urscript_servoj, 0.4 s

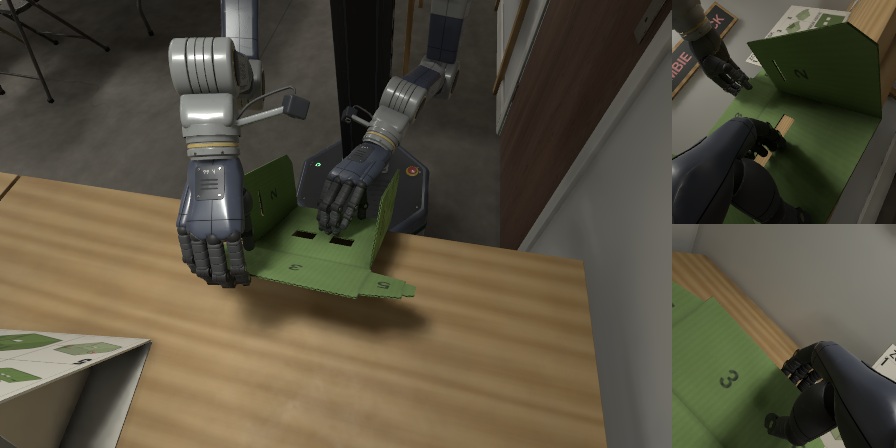R joints -7 63 -11 63 4 -78 9, 703 -61 157, 18 3 -98, 97 15 18, 42, tips 15 19 125, 21 77 125, 4 75 126, -12 75 122, -28 77 109. L joints -27 6 10 107 9 -44 -28, 535 40 22, 58 -5 -81, -66 56 -50, 83, tips 15 3 124, 21 -94 125, 4 -96 125, -12 -95 121, -27 -94 108. Torso joints 462. Base. Camera 921 129 601, -54 -15 -83, -16 99 -7
servoj([-0.1295, 1.1069, -0.1928, 1.0979, 0.0705, -1.3671, 0.1524]) # right
rq_move(144) # right
set_thumb([0.015, 0.019, 0.125]) # right
set_index([0.021, 0.077, 0.125]) # right
set_middle([0.004, 0.075, 0.126]) # right
set_ring([-0.012, 0.075, 0.122]) # right
set_little([-0.028, 0.077, 0.109]) # right
servoj([-0.4628, 0.1073, 0.1716, 1.8681, 0.1556, -0.7685, -0.4862]) # left
rq_move(33) # left
set_thumb([0.015, 0.003, 0.124]) # left
set_index([0.021, -0.094, 0.125]) # left
set_middle([0.004, -0.096, 0.125]) # left
set_ring([-0.012, -0.095, 0.121]) # left
set_little([-0.027, -0.094, 0.108]) # left
set_torso([0.462])
set_base([0.000, 0.000, 0.0000])

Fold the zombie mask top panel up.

servoj([-0.1303, 1.1053, -0.1947, 1.1051, 0.0697, -1.3718, 0.1523]) # right
rq_move(151) # right
set_thumb([0.015, 0.019, 0.124]) # right
set_index([0.021, 0.073, 0.126]) # right
servoj([-0.4584, 0.1098, 0.1743, 1.8438, 0.1645, -0.7597, -0.4966]) # left
rq_move(110) # left
set_thumb([0.015, -0.018, 0.125]) # left
set_index([0.021, -0.083, 0.126]) # left
set_middle([0.004, -0.090, 0.125]) # left
set_ring([-0.012, -0.094, 0.121]) # left
set_little([-0.027, -0.095, 0.107]) # left
set_base([0.000, 0.000, 0.0001])
